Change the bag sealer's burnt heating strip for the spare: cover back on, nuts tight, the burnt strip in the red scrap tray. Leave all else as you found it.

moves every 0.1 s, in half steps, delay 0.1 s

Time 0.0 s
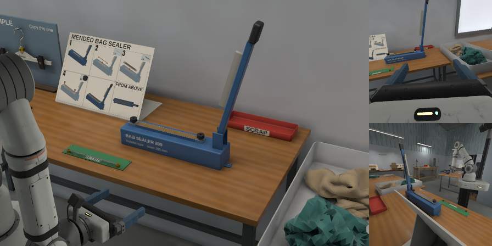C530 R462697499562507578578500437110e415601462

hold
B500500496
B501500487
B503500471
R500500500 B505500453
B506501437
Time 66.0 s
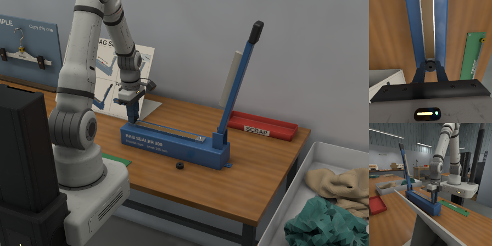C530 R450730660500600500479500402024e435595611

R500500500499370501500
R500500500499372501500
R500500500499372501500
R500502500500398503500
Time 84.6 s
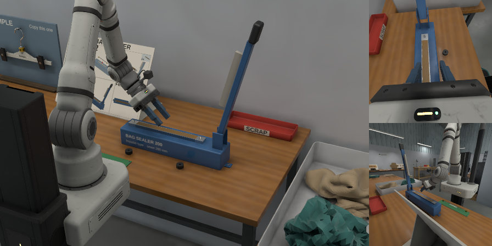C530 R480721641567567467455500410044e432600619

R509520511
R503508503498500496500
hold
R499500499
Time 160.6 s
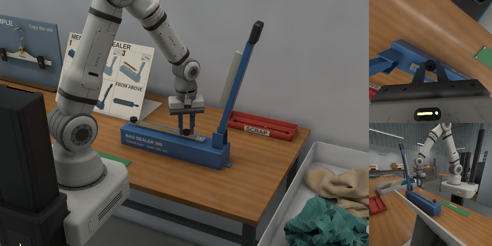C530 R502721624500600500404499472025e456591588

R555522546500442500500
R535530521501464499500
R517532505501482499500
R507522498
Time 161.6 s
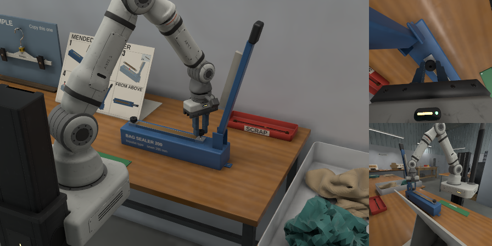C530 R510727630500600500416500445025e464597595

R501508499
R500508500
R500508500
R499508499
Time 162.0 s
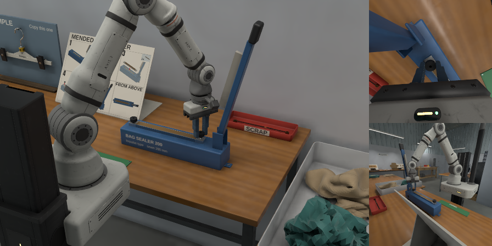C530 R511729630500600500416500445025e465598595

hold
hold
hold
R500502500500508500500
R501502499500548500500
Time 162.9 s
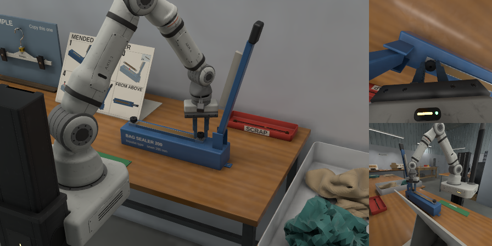C530 R511730630500600500400500507024e466598595

R499502499499630499500
R499502499499630499500
R499502499499630499500
R499502499499630499500
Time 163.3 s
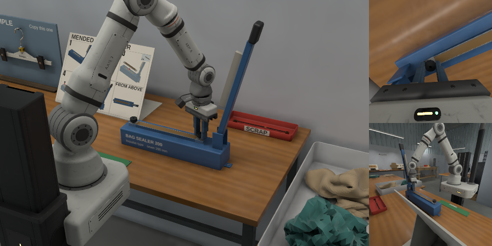C530 R511730630500600500443499582024e466598595

R499502499499630499500
R499502499496630499500
R499502499496628499500
R499500499496628499500
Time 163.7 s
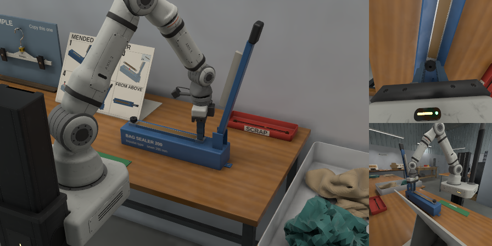C530 R511730630500600501539500592024e466598595

R500500500497628500500
R500500500497630500500
R500500500497630500500
R500500500497630500500
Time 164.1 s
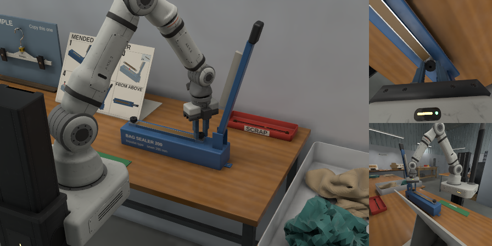C530 R511730630500600501593500538024e466598595

R500500500497628500500
R500500500497628500500
R500500500497620500500
R500500500497580500500
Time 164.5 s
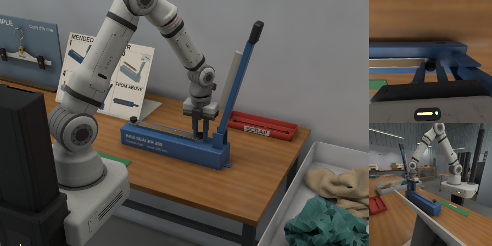C530 R511730630500600501588500452024e466598595

hold
R500500500499506499500
hold
hold
hold
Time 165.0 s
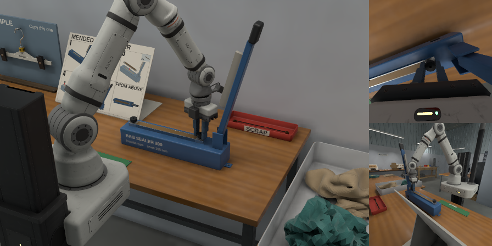C530 R511730630500600500573500432024e466598595

R500500500500498500510
R500500500500490500509
R500500500500450500500
R500500500500406500500
R500498500500378500500
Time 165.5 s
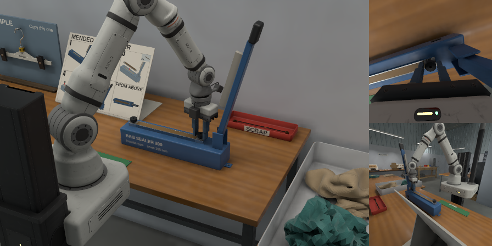C530 R511730630500600500586500450033e466598595

R500498500501372501500
R500498500501372501500
R501500499501372501500
R500500500501372501500
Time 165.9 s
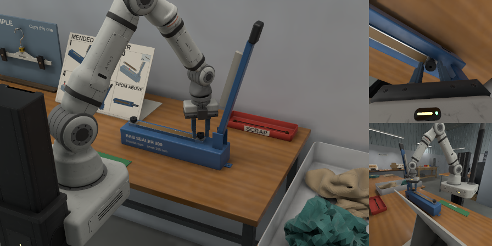C530 R511730630500600500594500535033e466598595

R500500500501372501500
R500500500501372501500
R500500500501372501500
R500500500500370500500
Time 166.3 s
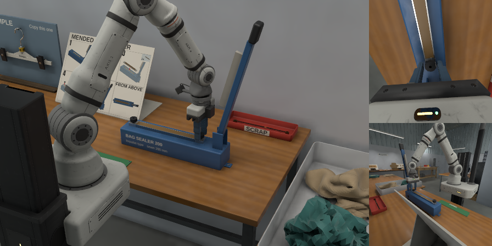C530 R511730630500600500532500595033e466598595

R500500500500370500500
R500500500499372501500
R499500499500372503500
R500500500501372501500
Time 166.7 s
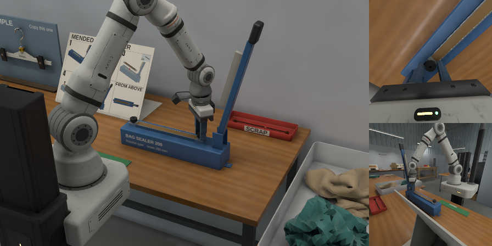C530 R511730630500600500446500584033e466598595

R500498500501372501500
R500498500501372501500
R500500500501370501500
R500500500501370501500
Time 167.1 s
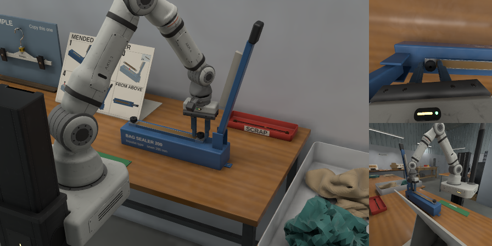C530 R511730630500600500401500511033e466598595

R500500500500380500500
R500500500500422500500
R500500500500466500500
hold
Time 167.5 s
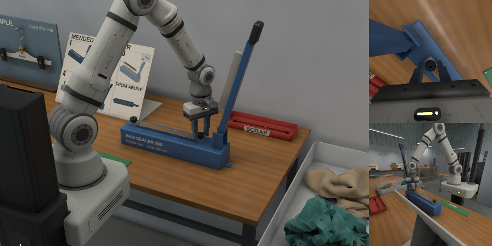C530 R511730630500600500416500445033e466598595

hold
R500500500500502500484
hold
hold
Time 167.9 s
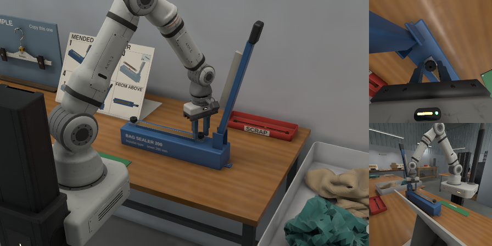C530 R511730630500600500417500445033e466598595

hold
hold
hold
R500498500500508500500
R500498500500550500500
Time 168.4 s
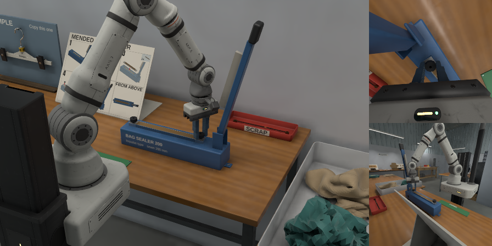C530 R511730630500600500416500445026e466598595

R500500500500596497500
R500500500500622497500
R500500500499628499500
R500500500499628499500
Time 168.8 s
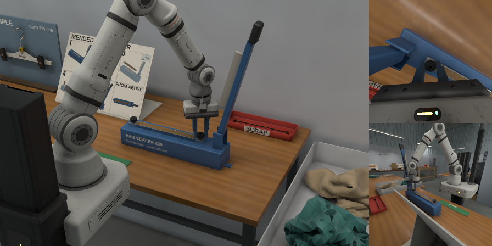C530 R511730630500600500400500496026e466598595

R500500500499628499500
R500500500499628499500
R500500500499630499500
R500500500499630499500
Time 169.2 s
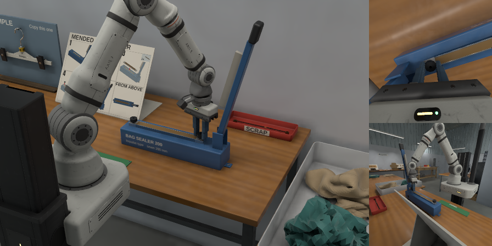C530 R511730630500600500443500582026e466598595

R500500500499630499500
R500500500499628499500
R500500500499628499500
R500500500497628500500
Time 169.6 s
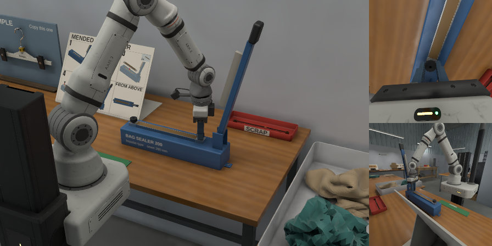C530 R511730630500600501528499596026e466598595

R500500500497630500500
R500500500497630500500
R500500500499628499500
R500500500499628499500
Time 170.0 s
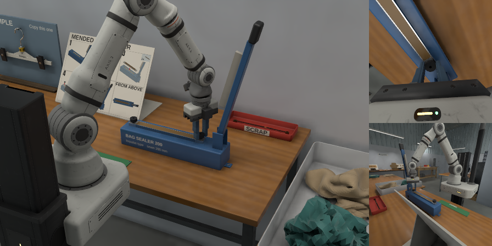C530 R511730630500600500593500537026e466598595

R500500500499630499500
R500500500499630499500
R500500500499620499500
R500500500499578499500
